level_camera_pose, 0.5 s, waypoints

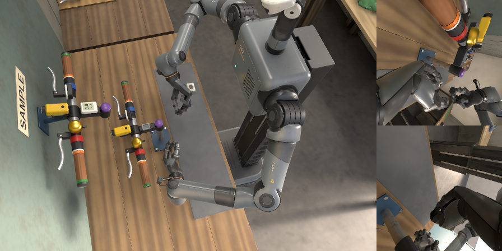R -4 1168 604, -16 50 -85, 92 38 6, 6, tips 17 36 123, 25 59 124, 6 57 124, -14 43 56. L -25 1184 437, 22 -31 93, 44 -82 -38, 44, tips 17 -16 123, 26 -77 124, 6 -78 124, -13 -40 67. Base. Camera 2210, 3 91 41, 100 -3 0
R499792401484550415592538506006t500500500i500500500m500500500r500500500 L494796359522469593544418462044t500500500i500500500m500500500r500500500 B500500500

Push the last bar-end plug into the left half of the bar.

R498791377478531408587548495000t503523491i499488495m500489495 L494796360522469593544418462044t500501500i500499500r500500499
